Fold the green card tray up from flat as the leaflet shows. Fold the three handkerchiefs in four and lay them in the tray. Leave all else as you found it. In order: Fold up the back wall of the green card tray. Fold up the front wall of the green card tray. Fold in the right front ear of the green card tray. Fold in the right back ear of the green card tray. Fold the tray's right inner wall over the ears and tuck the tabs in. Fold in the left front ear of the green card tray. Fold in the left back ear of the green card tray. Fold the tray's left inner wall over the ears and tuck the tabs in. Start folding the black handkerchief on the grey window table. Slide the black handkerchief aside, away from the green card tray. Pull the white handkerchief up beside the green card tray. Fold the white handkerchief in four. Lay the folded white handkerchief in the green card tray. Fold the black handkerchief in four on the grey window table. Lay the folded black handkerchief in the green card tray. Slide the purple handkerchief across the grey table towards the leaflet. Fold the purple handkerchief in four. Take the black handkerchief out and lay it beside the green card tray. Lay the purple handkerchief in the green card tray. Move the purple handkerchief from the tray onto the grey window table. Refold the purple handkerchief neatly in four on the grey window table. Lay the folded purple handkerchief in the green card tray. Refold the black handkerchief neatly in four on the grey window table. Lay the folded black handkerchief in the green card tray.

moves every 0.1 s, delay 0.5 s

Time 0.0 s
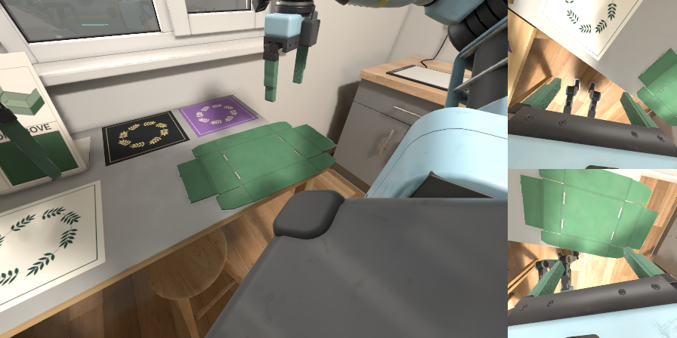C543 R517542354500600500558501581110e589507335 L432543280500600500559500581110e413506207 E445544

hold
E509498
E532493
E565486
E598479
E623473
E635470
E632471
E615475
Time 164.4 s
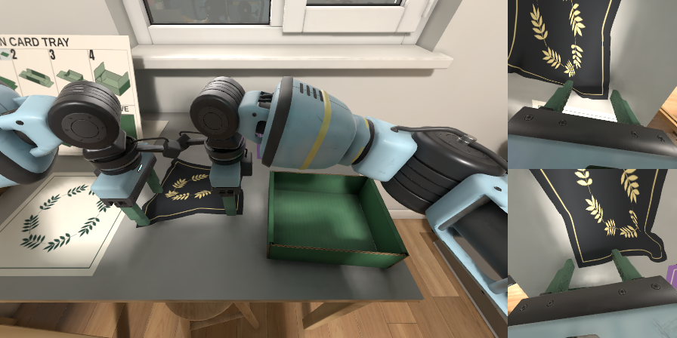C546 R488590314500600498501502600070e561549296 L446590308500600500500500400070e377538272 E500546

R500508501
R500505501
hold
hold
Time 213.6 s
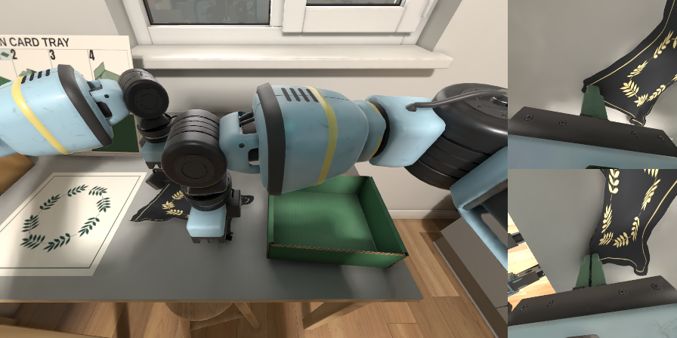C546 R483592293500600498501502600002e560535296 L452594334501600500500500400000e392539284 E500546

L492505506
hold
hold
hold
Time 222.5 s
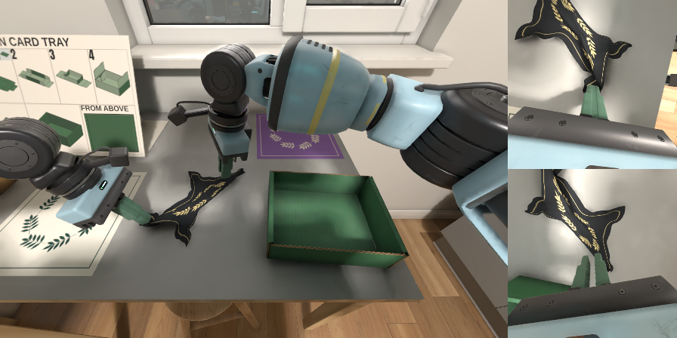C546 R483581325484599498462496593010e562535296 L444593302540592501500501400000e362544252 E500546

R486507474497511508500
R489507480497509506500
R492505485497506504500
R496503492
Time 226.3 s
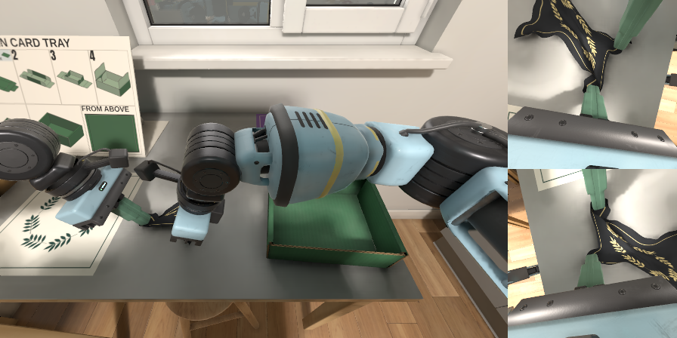C546 R465593294461592498500502600000e564545296 L443593302540592501500501400000e362545252 E500546

R513507502499500495500 L494507496499500505500
R512507502499500495500 L494507496499500505500
R512507502500501495500 L494506496499501504500
R512507502500501495500 L494506496498500504500
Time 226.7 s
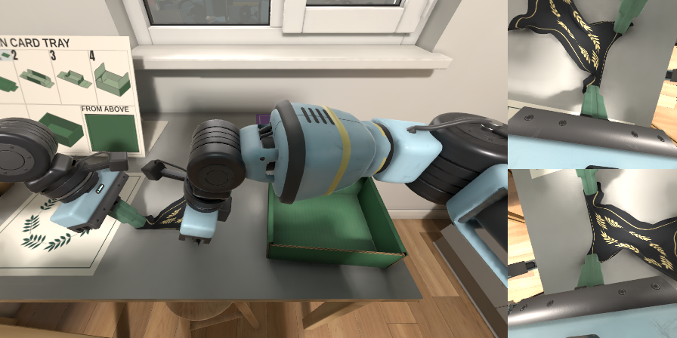C546 R470593295466594498500502600000e565544296 L441594300534594501500501400000e362544252 E500546

R513507502499500495500 L494506496499500505500
R513507502499500495500 L494507497499500505500
R512507502499500495500 L494506497499500504500
R510507502499500495500 L494506497499500503500
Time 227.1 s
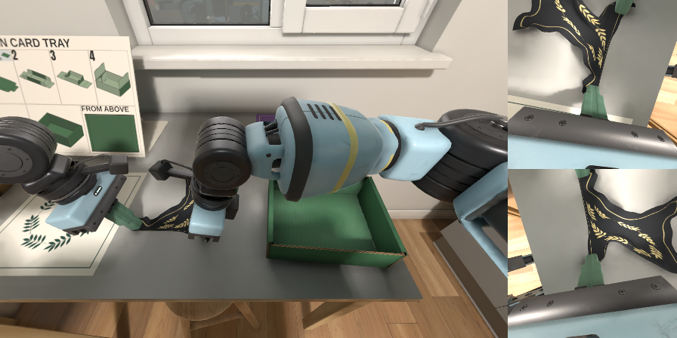C546 R474593295470595498500502600000e567543296 L440594299529596501500501400000e362544252 E500546

R509507502 L495507497499500503500
hold
hold
hold
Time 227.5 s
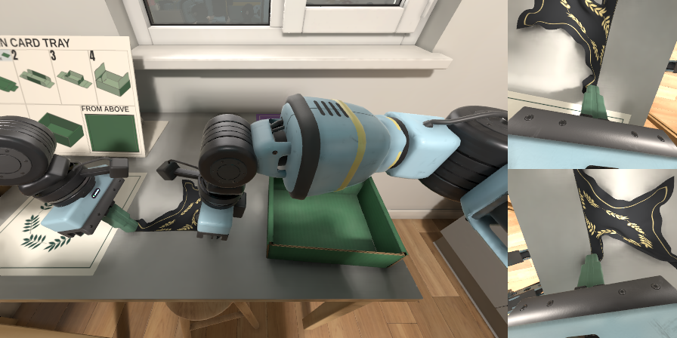C546 R479593296475597499500501600000e569542296 L438594298524597501500501400000e362543252 E500546

R504507501
R506507501500500497500 L497507499
R507508501
R509508500499501496500
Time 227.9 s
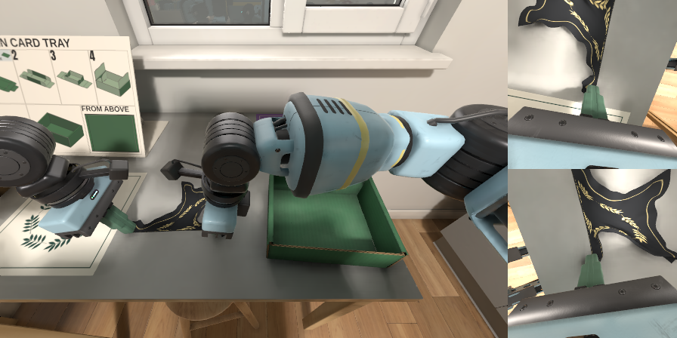C546 R481593296478597498500502600000e570541296 L437594297522598501500501400000e362543252 E500546

R512508500499501496500 L497508499
R512508501499500496500
R512508501499500496500
R512508501499500495500
R512508501
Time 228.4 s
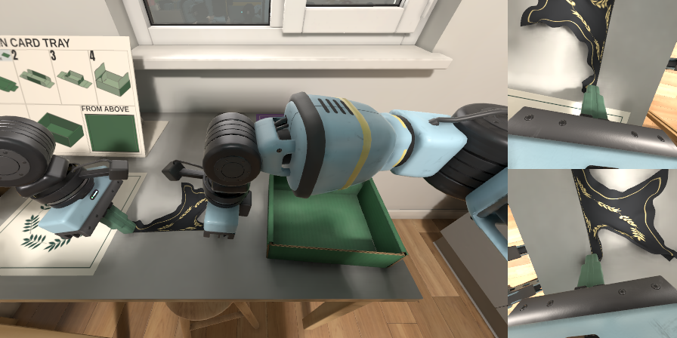C546 R482593296479598499500501600000e570541296 L437594297522598501500501400000e362543252 E500546

R511508501500501496500
R509508501
R506508501499500497500
R505508501
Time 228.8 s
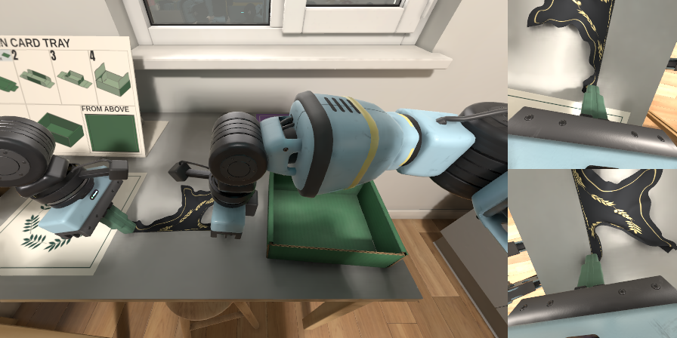C546 R485593296482598498500502600000e572540295 L437594297522598501500501400000e362543252 E500546

hold
hold
L502507499
L507505499
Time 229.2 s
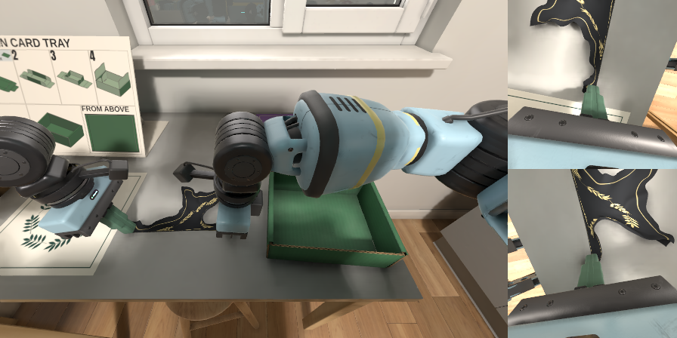C546 R488593296484599499500501600000e573540295 L437594297522598501500501400000e362543252 E500546

L510499500
L510492503
L508486508
L506485512
L507489517500500499500
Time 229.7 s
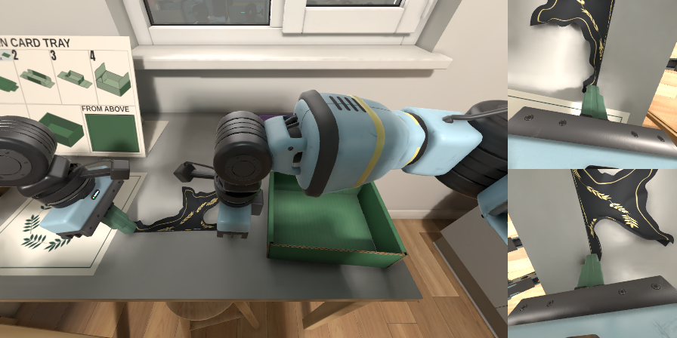C546 R488593296485599499500501600000e573540295 L438594297522598501500501400000e362543252 E500546

L509495522
L509498525500500499500
L510498526500500498500
L510498526
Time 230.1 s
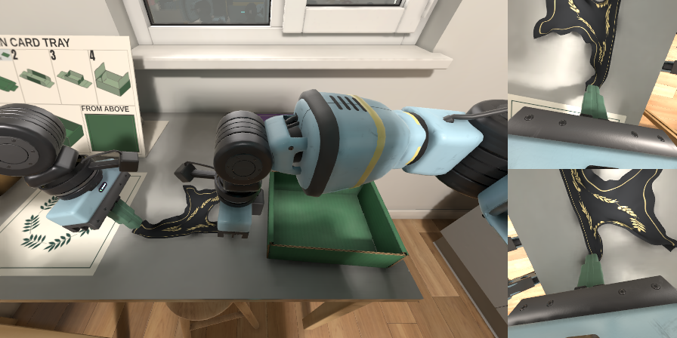C546 R488593296486599499500501600000e573539295 L441590299521598500500500400000e365542256 E500546

L510498526500500499500e514497517
L510499526500500499500e515497517
L509499526501500498500e514499515
L507499521
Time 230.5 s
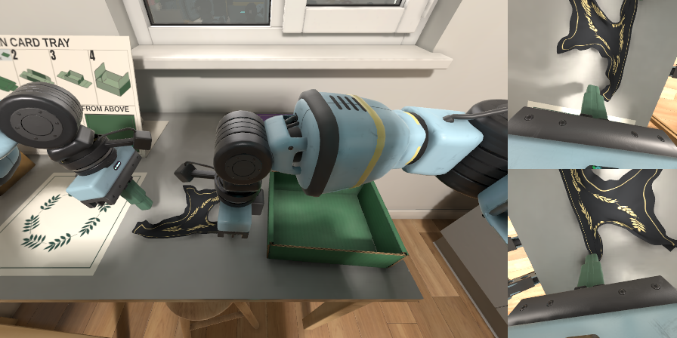C546 R488593296486599499500501600000e573539295 L445587308523597500500500400000e369541263 E500546

L505499515
L503500508
hold
hold
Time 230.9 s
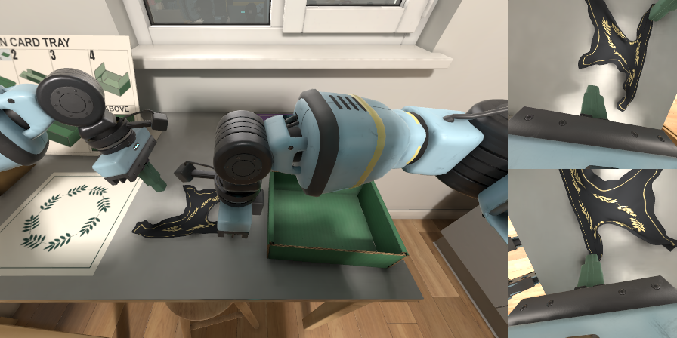C546 R488593296486599499500501600000e573539295 L450586319525597499500499400000e375541270 E500546

hold
R502502500 L501501499500499499510
R502495501499501499510 L502502498500499497513
R500489503500502500508 L503502496500498496500
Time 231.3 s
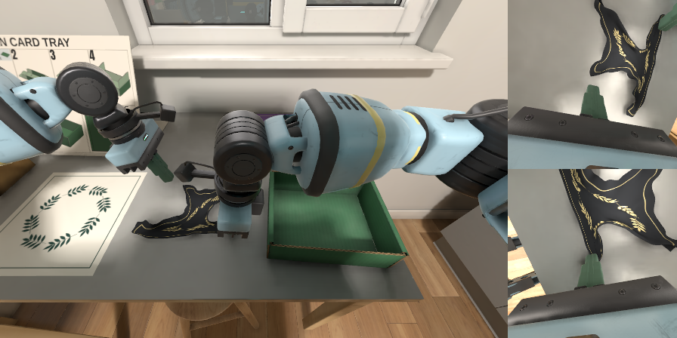C546 R489593296486599499500501600000e573539295 L452586324526597500500500400000e379541274 E500546

R498485506501504502516 L504502494500497495508
R496488509501508503500 L504503493500497495500
R495493512502512504529 L505504494501498495509
R495496514502513505500 L504504494501498495500
R495498514502513505517 L504503494500497495508
R495499514502513505500 L505503494500497495500
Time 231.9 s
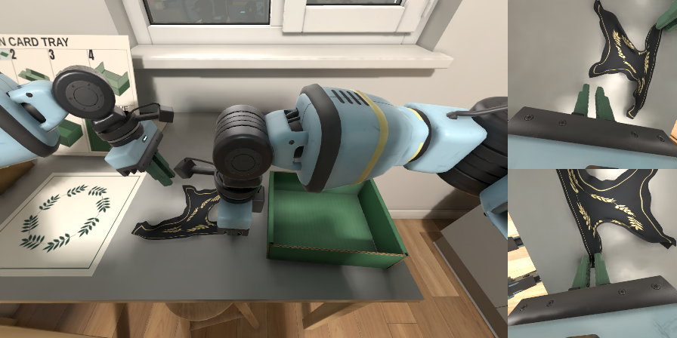C546 R489591296486599498502502600008e573538295 L452586323529596501501500400013e378542273 E500546

R495499515502513504518e500498500 L504503494500497494509
R494499515502513504500e500497500 L504503494500497494500
R494498514503513505518 L504503494501497495508
R495499514503513505500 L504503494501497495500
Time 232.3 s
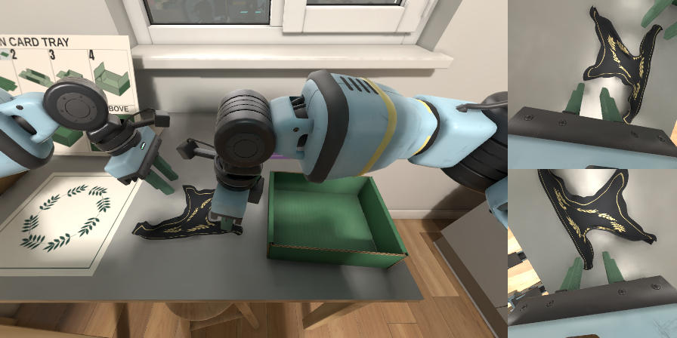C546 R487587300482598503515500599037e574537295 L454588321535594502505501400030e375544270 E500546

R496500514502513505514 L504503493500498495509
R496503513502512504500 L504503494500498495500
R496506511502510503500 L504503495500497495504
R497510507501506502500 L503503495500498496500
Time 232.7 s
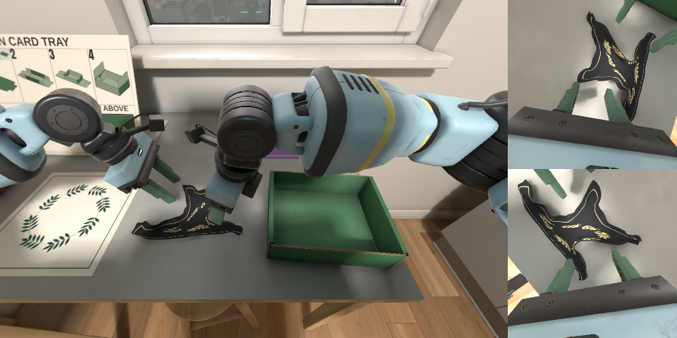C546 R485586307476596510536499593069e575536295 L456589317544590504510500401047e372546267 E500546

R499511503 L502502496500499497500
R500507500 L502501499500499498500
hold
L500500500
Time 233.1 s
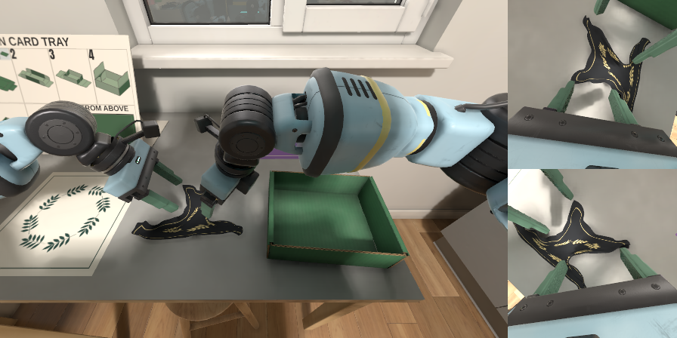C546 R483586313472594518552499586098e575537295 L458590315549587507513500401064e370548263 E500546

hold
R500501500 L500501500
R500503500501498501500 L501504500500502500500
R501505499501497502500 L502508500500503500500
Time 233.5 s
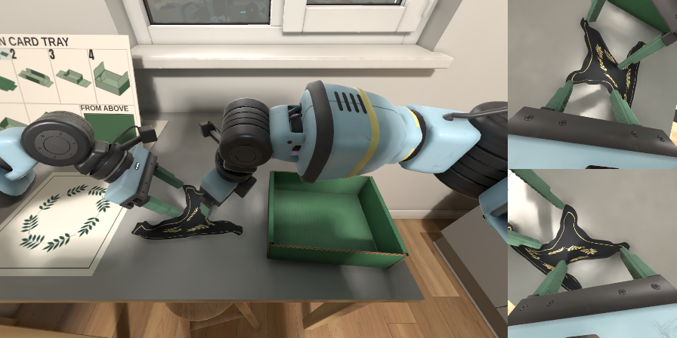C546 R482590315472593521558499581098e574540295 L459591313554584508516499401068e368549261 E500546

R501507499501498501500 L502510501
R500507499 L501509501
R499506500500499500500 L501509500e501500501
R500507501
L501510500
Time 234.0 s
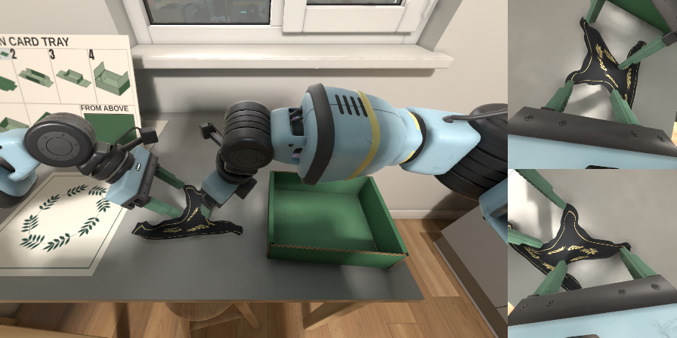C546 R482591315471593521557499582098e575540295 L459591313554584508515499401068e368549261 E500546

hold
hold
R501507501
R501508501 L501509500
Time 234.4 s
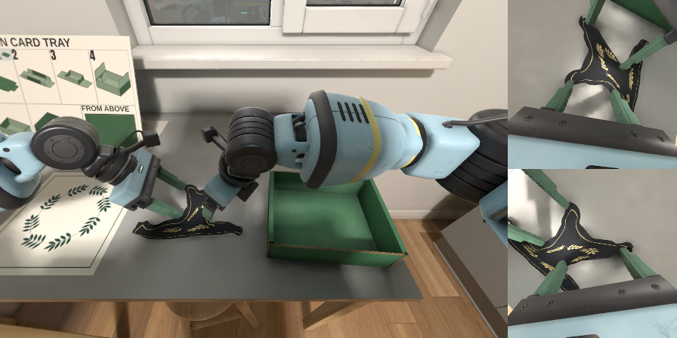C545 R482592315468592521555500584097e576542295 L459593314554584508514500401068e369550262 E500546

R501509501
R501510501
hold
hold
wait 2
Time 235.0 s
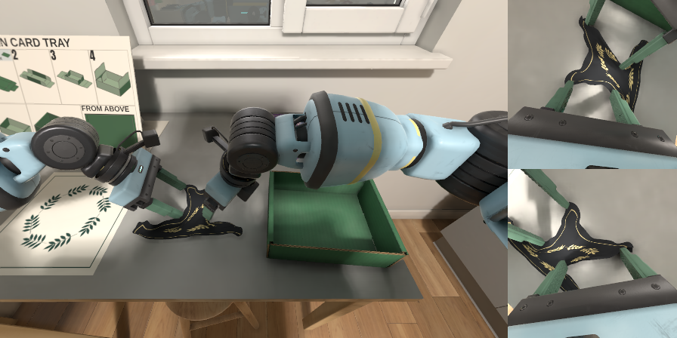C545 R482593315468592521555501583097e576543295 L459593314555583508514500401068e369550262 E500546

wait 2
R501504501 L501503500
R500498501 L502498500500501500500
R496494504502500497500 L507494501500501497500
R492492506501500497500 L511492501501501494500
R494498504 L508499500501501495500
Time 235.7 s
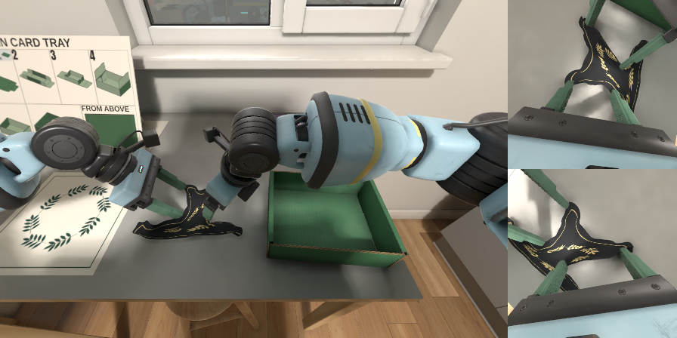C545 R482593315467592520555502583097e576543295 L459593314555583508514500401068e369550262 E500546

R498506502501500499500 L503506500
R500509501 L500508500
R500506500 L500505500
R500505500 L499504500
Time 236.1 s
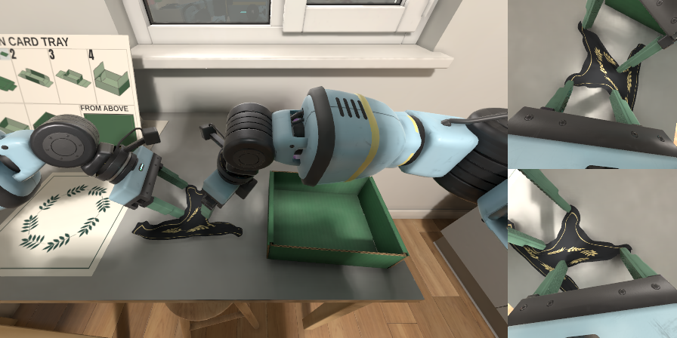C546 R481591316469593521555500583098e575542295 L461591314557582507513499401068e369549262 E500546

hold
hold
R500506500 L500505500
R500507500 L500506500
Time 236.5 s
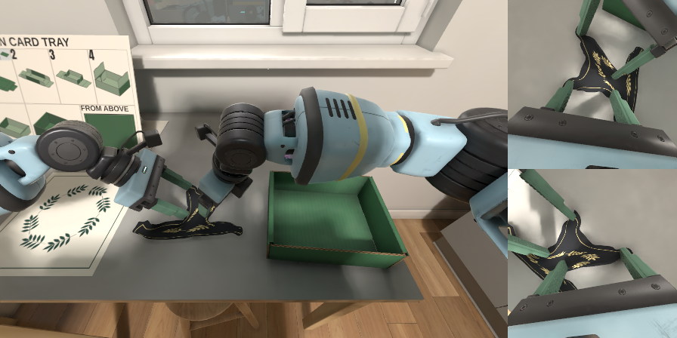C546 R480592317470593521555498583097e572542295 L463593314560580507512500401068e369551262 E500546

R500509500 L500508500
hold
L500509500
R500510500
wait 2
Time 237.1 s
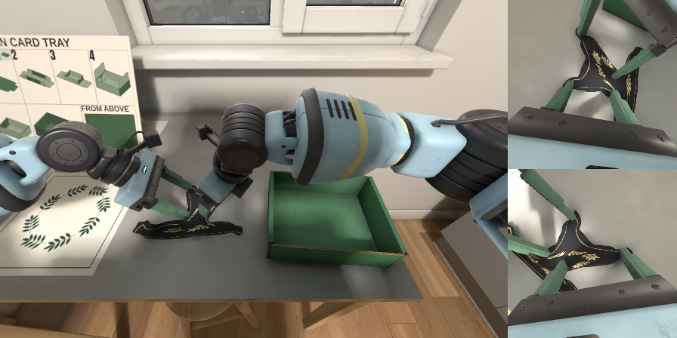C546 R480592317470593521555499583097e573542295 L463593314560580507512499401068e369551262 E500546

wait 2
L500510500
R500510500500500498500 L500510500499500501500
R500510500499500499500 L500509500
R500510500498500499500
hold
L500510500
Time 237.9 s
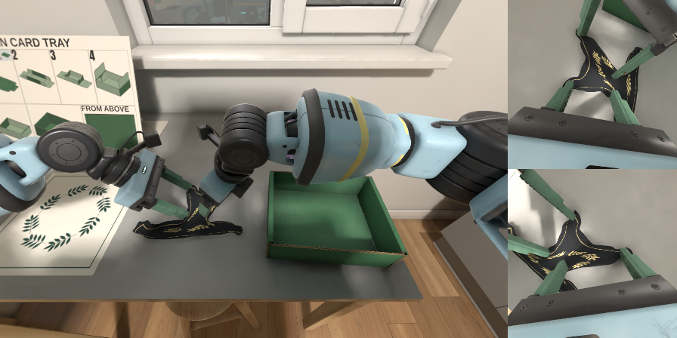C546 R480592317469593521555500583097e573543295 L463593314560579507512499401068e369551262 E500546

R500510500499500500500
hold
hold
hold
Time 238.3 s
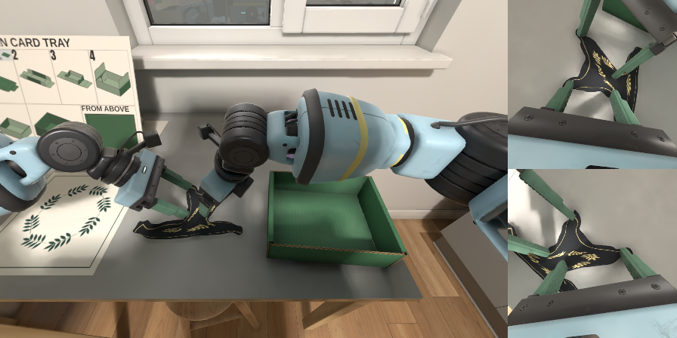C545 R480593317469593519555501583097e573543296 L463593314561579507512499401068e369552262 E500546

R500510501498499499500 L499510501499500502503
R501510502498497498500 L496510503499501503500
R503510504498494497497 L493510506498501504503
R505511507497491497500 L490510509498502506500
R506511508497490496500 L487510512498501508505
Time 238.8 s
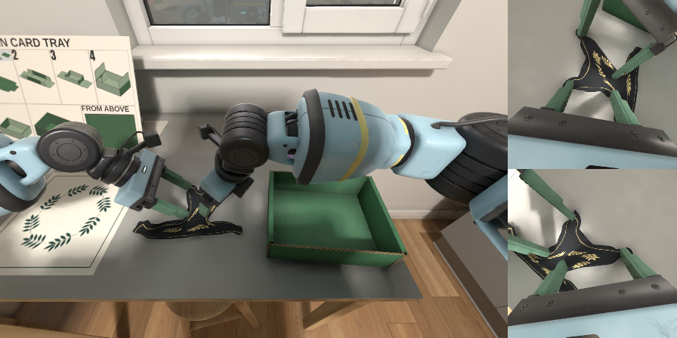C545 R480593317468593520555501583097e573543295 L463593314561579507512499401068e369552262 E500546

R506511508497490495500 L486511512498501508500
R506511509497490495500 L485511512498501508504
R506511509497490495500 L484511512498500509500
R506511509497490495500 L483511512498500509504
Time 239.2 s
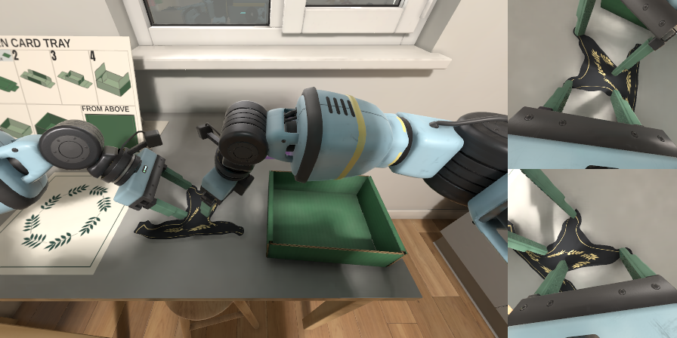C545 R480593318469593517552501586096e573543296 L462593314559580506510500401071e369552263 E500546

R506511509498490495500 L483511512498500509500
R506511508498490495500 L482510512498500509504
R507511508498490494500 L483511512498500510500
R507511509498490495503 L484511511498500509504
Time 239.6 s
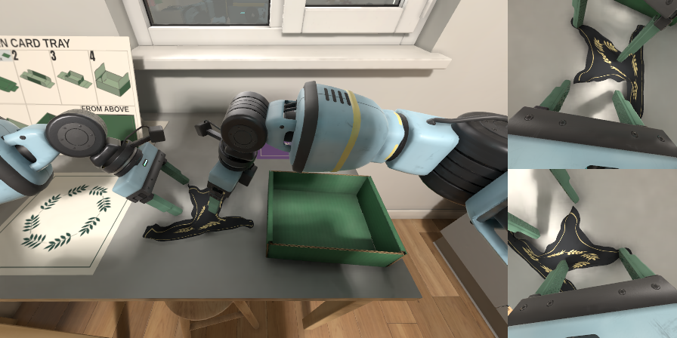C545 R482593320472595510537501593094e572543296 L459593318552585502505500400078e371550266 E500546

R507511509498490495500 L484512511498499509500
R507511508499491495503 L483512512498499509504
R506511508499491495500 L483512512499500509500
R506511508499491495500 L483513510499500508504
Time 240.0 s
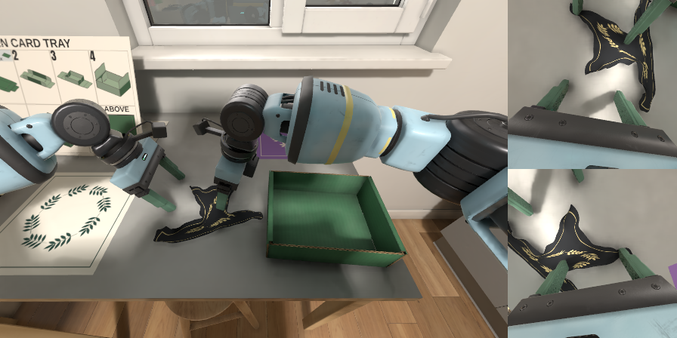C545 R484593323477597504523501597094e570543296 L455594321544590501502500400084e373549269 E500546

R505511507499493496500 L485512509499499508500
R504511505499496497500 L486512507
hold
R501511503
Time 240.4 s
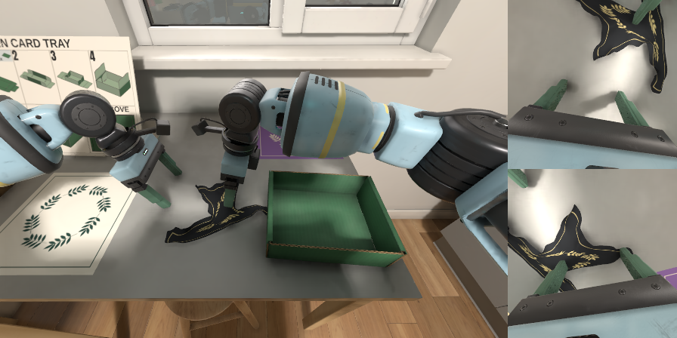C545 R487593325482598501509501600098e567542296 L451594324535594500499500400090e375548271 E500546

hold
hold
L493506503
L494500502499499503497
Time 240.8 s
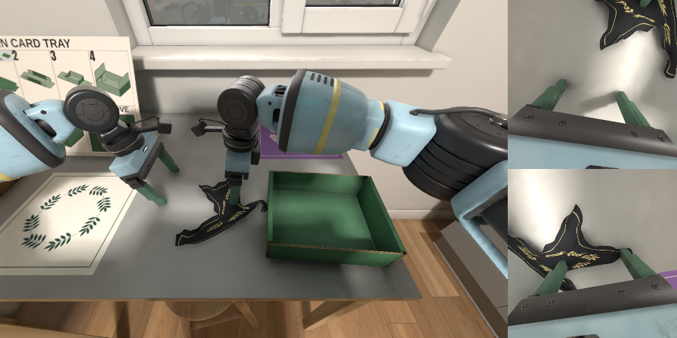C545 R488593327486599499500501600097e565542296 L449594326530595500499500400093e377547273 E500546

L503496498499497501500
L514492495500494498500
L522493493501491496500
L525496492501490495495
L526499491500490495500
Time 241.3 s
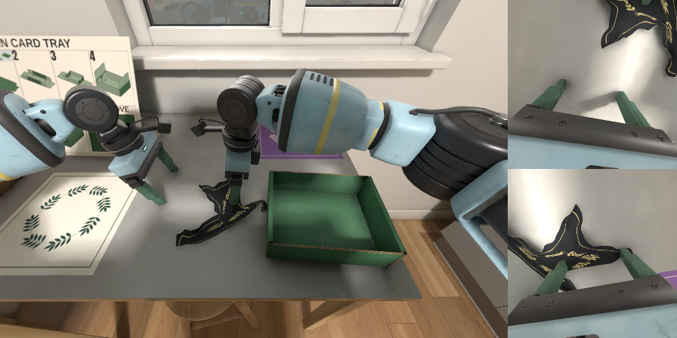C545 R488593327487599499500501600098e565542296 L448594326530595500499500400093e377547273 E500546

L526499491500490495500
L526499491501490495500e503499503
L526499490501489495495e503498503
L526500491501489495500
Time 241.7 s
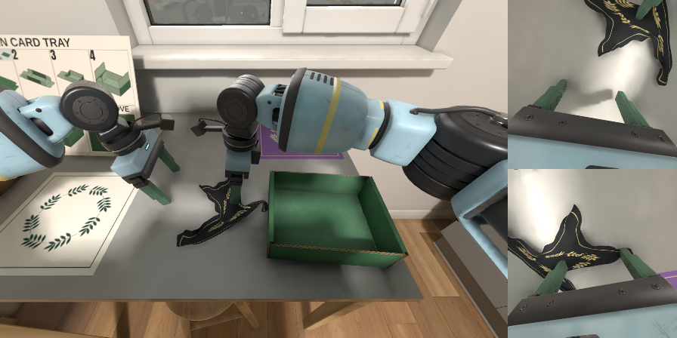C546 R488593327487599499500501600098e566542296 L452591324531595501506500400090e377546272 E500546

L525501492501490495500
L522505493501492495500
L518508494500493496500
L511511497500496498500
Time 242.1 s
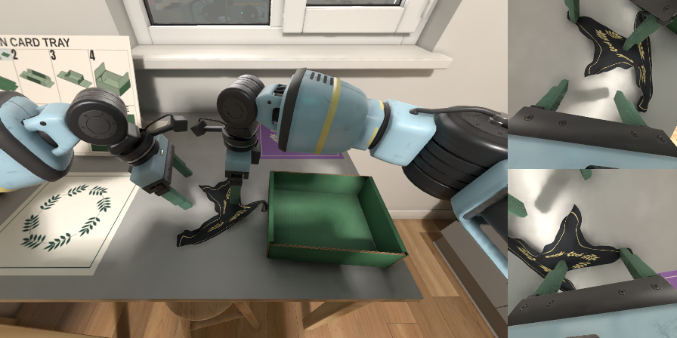C546 R488593327487599499500501600098e566542296 L463590320537593508521500402085e378547274 E500546

L504512499
L499509501
L499507501499500500497
hold
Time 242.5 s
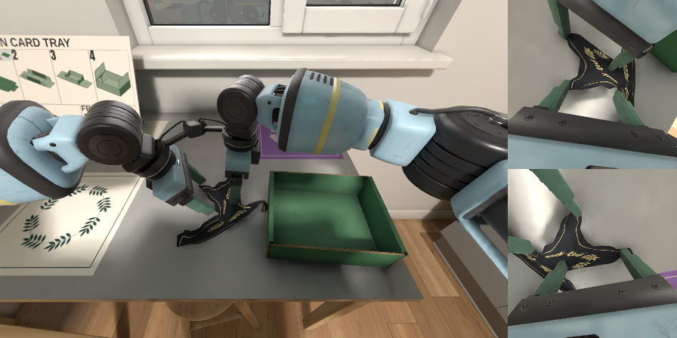C546 R488593327487599499500501600098e566542296 L475590315542589516537499407080e381548276 E500546

hold
hold
hold
L499508500
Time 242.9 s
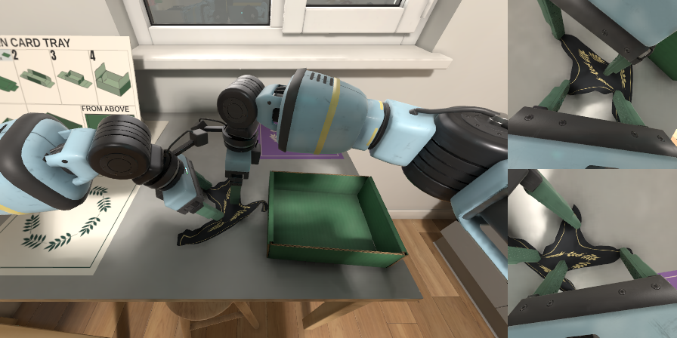C545 R488593327487599499500501600098e566542296 L478593314544588519540500409080e382550276 E500546

hold
L499509500
L499510500
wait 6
L499510501498501502500
R501510502 L499511501498502502500
R501510503 L497510503498503502503
L493510505497505503500
R501511502 L490510507497505503500
